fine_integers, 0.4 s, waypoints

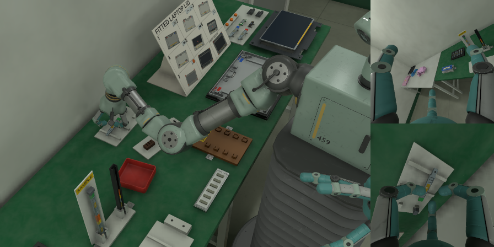R 236 -750 790, 5 -24 -97, 20 -95 25, 29, tips 0 -23 133, 19 11 133, -20 11 132. L 431 53 1255, 61 -79 -11, -78 -56 -28, 142, tips 0 82 147, 71 -41 147, -71 -41 147. Base. Camera 894 127 1881, -54 -44 -72, -63 78 0
23610,-75002,79049,28794,2936,384,2950,0,-2277,13256,1936,1134,13259,-2003,1138,13244,43059,5339,125453,17145,-11651,17680,14210,0,8202,14656,7110,-4105,14652,-7110,-4104,14652,0,0,0

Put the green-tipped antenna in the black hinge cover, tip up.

23686,-74969,78794,28807,2933,369,2917,0,-2233,13250,1942,1146,13252,-2017,1136,13237,43044,5313,125464,17130,-11647,17696,14210,0,8202,14656,7110,-4105,14652,-7110,-4105,14652,5,-15,3
